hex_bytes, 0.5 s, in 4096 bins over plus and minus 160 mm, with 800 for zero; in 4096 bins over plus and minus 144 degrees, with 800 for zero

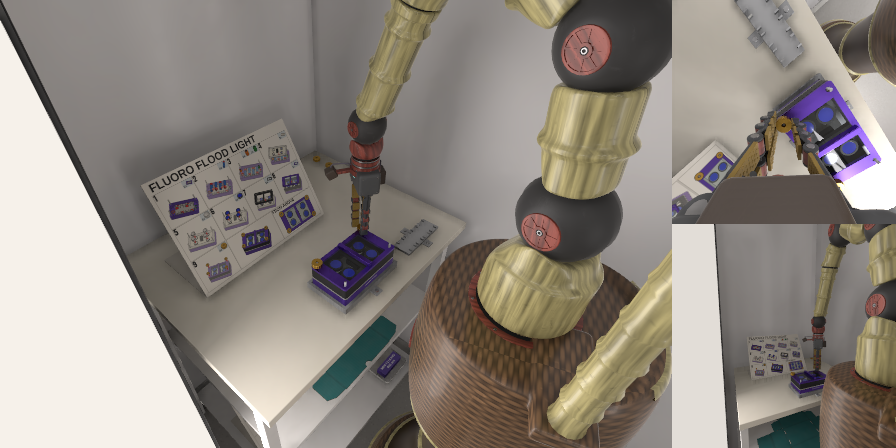R 66 676 778, 0 100 0, 21 0 -98, 23. Base. Camera 775, 0 66 75, 100 0 0

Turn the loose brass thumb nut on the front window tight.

8087F9809800801714C00800800800
